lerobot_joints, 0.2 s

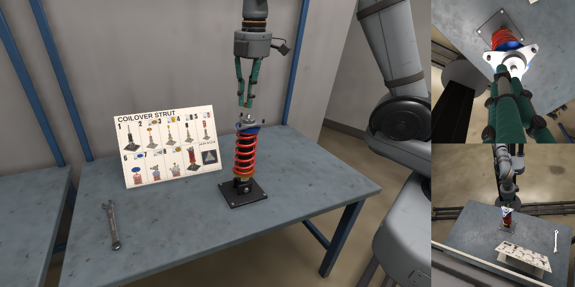R joints 13 -21 21 82 -27 91 -92, 585 20 396, 1 0 -100, 96 -29 1, 18. Torso joints 797. Base. Camera 156 535 646, 64 -57 -52, -67 -74 0
{"j1.pos": 12.7, "j2.pos": -20.9, "j3.pos": 21.4, "j4.pos": 81.6, "j5.pos": -26.8, "j6.pos": 90.9, "j7.pos": -92.2, "grip.pos": 14, "t1.pos": 797.3, "forward.pos": 0.0, "left.pos": 0.0, "turn_left.pos": 0.0}

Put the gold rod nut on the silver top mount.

{"j1.pos": 14.6, "j2.pos": -20.6, "j3.pos": 21.9, "j4.pos": 80.1, "j5.pos": -27.7, "j6.pos": 92.2, "j7.pos": -99.3, "grip.pos": 11, "t1.pos": 797.2, "forward.pos": 0.0, "left.pos": -0.1, "turn_left.pos": 0.0}
